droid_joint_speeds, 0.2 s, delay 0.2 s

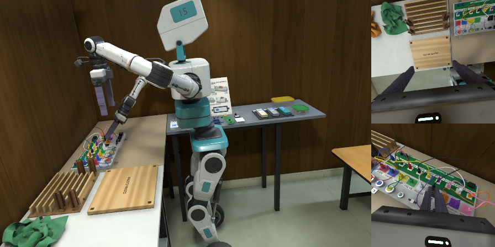R joints 88 36 -114 106 35 -47 78, 583 -95 882, 64 24 -73, 34 -94 -1, 11. L joints 137 62 -108 91 -67 113 -149, 410 379 1189, 0 0 -100, 0 -100 0, 128. Torso joints 382. Base. Camera 100 1493 1481, -1 -94 -34, -99 5 -10

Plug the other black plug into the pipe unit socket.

[0.06, -0.01, -0.06, 0.01, 0.01, 0.02, 0.04, 0.96, 0.01, -0.02, 0.01, -0.02, 0.01, 0.02, 0.00, 0.00, -0.009, 0.000, 0.000, 0.00]
